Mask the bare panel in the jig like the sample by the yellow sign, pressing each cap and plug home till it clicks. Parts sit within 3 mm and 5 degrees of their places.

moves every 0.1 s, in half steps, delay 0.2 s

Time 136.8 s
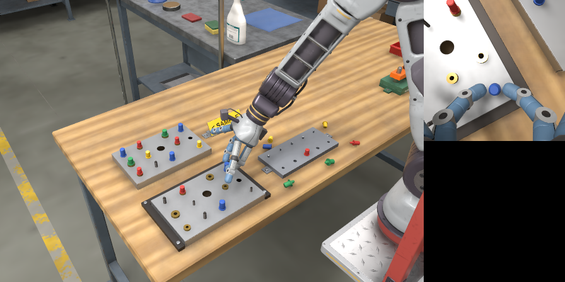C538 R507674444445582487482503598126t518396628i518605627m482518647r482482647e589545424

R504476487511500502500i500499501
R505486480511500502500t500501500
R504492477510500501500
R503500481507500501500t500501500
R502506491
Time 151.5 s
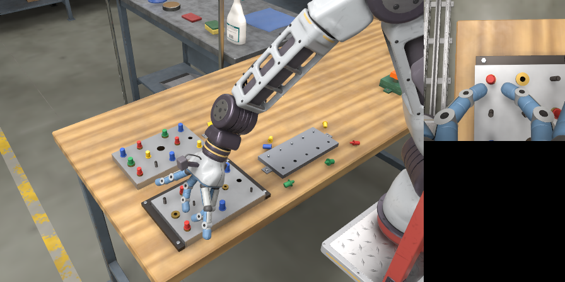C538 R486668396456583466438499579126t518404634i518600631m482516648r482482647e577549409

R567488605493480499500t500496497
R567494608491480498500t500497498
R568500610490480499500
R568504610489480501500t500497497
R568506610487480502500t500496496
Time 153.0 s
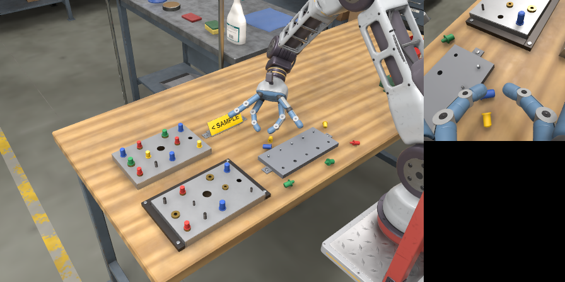C538 R540670479475558422406503533126t518396628i518601631m482518647r482482646e588566466

R518526522492490503500
R506514508496496502500
hold
hold
R498512493
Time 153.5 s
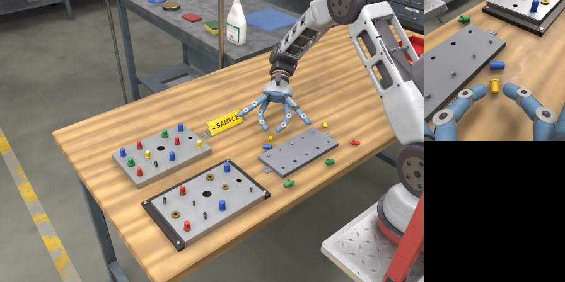C538 R546676487479550416403500524126t518396628i518601631m482518647r482482646e588579480

R496524486
R496528486
R497522489
R497516492
R498510493
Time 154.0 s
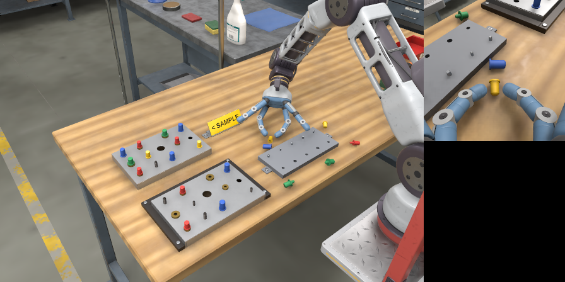C538 R545680485479550416403500524126t518396628i518601631m482518647r482482646e587580480

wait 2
Ri500503497
hold
Rm500495500r500504501
hold
Rm500494500r500505500
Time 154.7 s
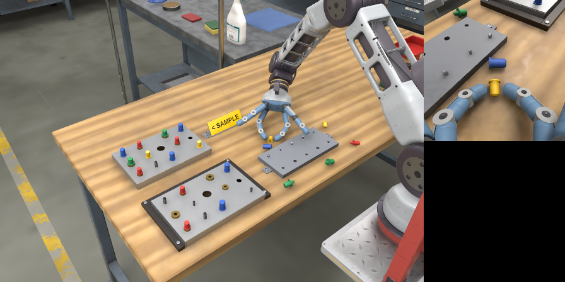C538 R545682484479550416403500524126t518396628i518601631m482518647r482482646e586581480

Rm500494499r500507499
Rm500493498r500507498
Rm500492498r500507498
Rm500492497r500507498
Rm500491497
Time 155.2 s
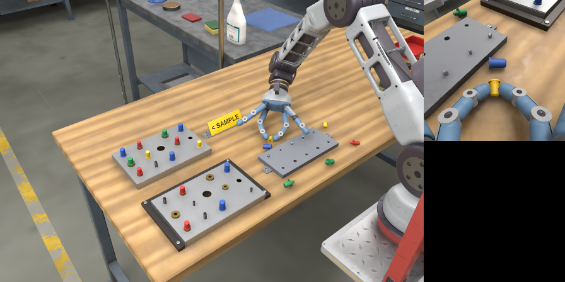C538 R545682484479550416403500524126t518396628i518601631m482512647r482488647e586581480

hold
Rm500491496
hold
hold
R500492500
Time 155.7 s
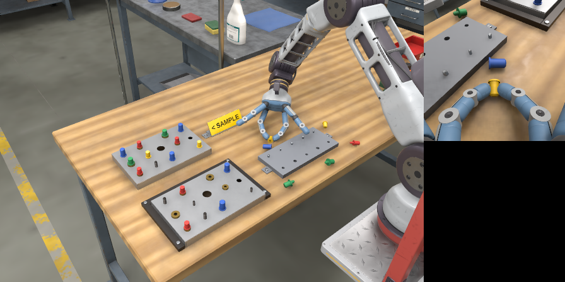C538 R545682484479550416403500524126t518396628i518601631m482511647r482488648e586581480

R503484500501498499500
R517474496515492495500
R534470495529484488500
R551468497542478486500
R558478504549474482500
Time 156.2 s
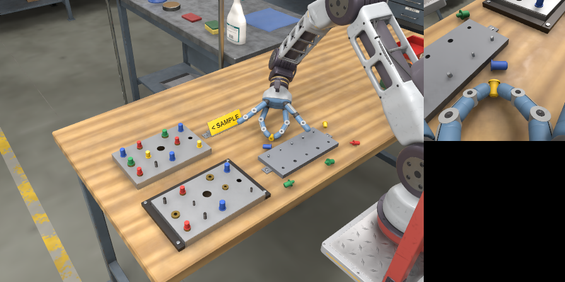C538 R546680484482553417402501522126t518396628i518601631m482510646r482487648e587577478

R564480512551470482500
R562486524553466483500
R560490535554464484500
R552492541553462486500
R542494552552460487500
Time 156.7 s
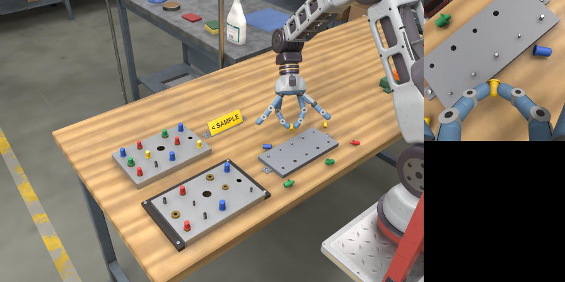C538 R562674487508584446400510500126t518396628i518601631m482510646r482487648e592559460

R531494558550456489500
R518496561546454490500
R503498562544450493500
R486500560541448496500
R473498554538446499500
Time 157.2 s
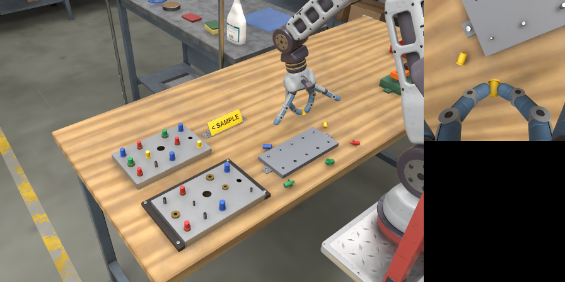C538 R573673502528596495407525472126t518396628i518601631m482510646r482487648e595551446

R459500546534442501500
R447500535528440501500
R433500521524438503500
R427498507520438507500
R418498483515438511500
